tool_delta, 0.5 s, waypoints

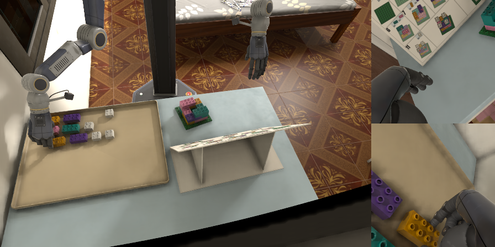R -503 809 432, -20 98 -5, 24 0 -97, 16, tips 15 26 125, 15 70 126, 6 43 74, -10 41 66, -21 39 59. L 310 703 768, 0 100 0, -3 0 100, 96, tips 15 12 123, 21 -106 124, 4 -106 125, -12 -107 122, -28 -104 102. Base. Camera 836, 3 84 55, 100 -4 0

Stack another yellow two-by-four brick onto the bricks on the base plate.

R498500488500500500484t504534486i505466486m500500494r500500495l501501495 L500500500t500500500i500500500m500500500r500500500 B500500500
